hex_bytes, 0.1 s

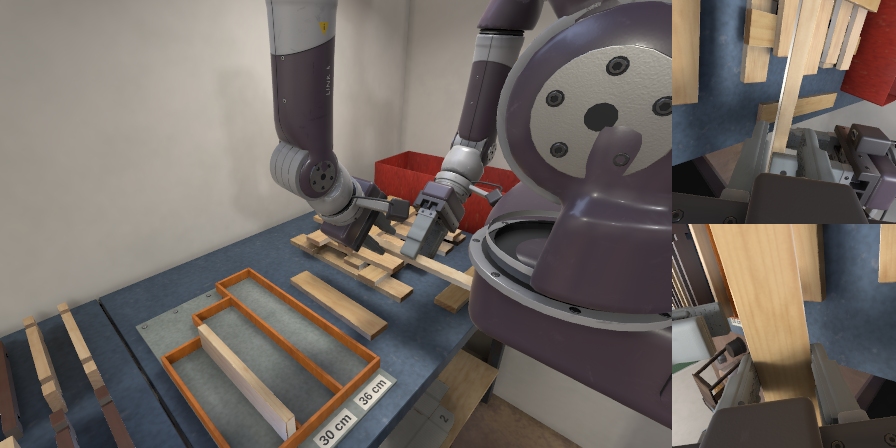R 134 313 506, -50 71 -50, 50 71 50, 46. L 71 278 506, 50 71 50, 50 -71 50, 28. Base. Camera 456, -1 44 90, 100 2 0

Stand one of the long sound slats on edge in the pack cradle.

8008008008008008009CC801800850800800800B2F800800800
